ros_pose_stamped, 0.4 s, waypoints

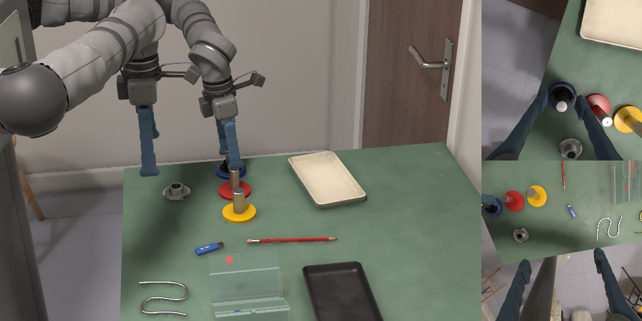R 399 -115 199, 0 0 -100, 20 -98 0, 124. L 512 145 43, 11 5 -99, 40 -92 -1, 56. Camera 738 -1375 936, -11 85 -51, 99 12 -3
right_pose: {position: {x: 0.3995, y: -0.1153, z: 0.1991}, orientation: {x: 0.995, y: 0.102, z: 0.000, w: 0.000}}
right_gripper: {position: 0.1240}
left_pose: {position: {x: 0.5121, y: 0.1452, z: 0.0433}, orientation: {x: -0.977, y: -0.203, z: -0.058, w: 0.015}}
left_gripper: {position: 0.0556}

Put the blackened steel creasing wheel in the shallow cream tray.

left_pose: {position: {x: 0.5113, y: 0.1452, z: 0.0312}, orientation: {x: -0.977, y: -0.203, z: -0.059, w: 0.014}}
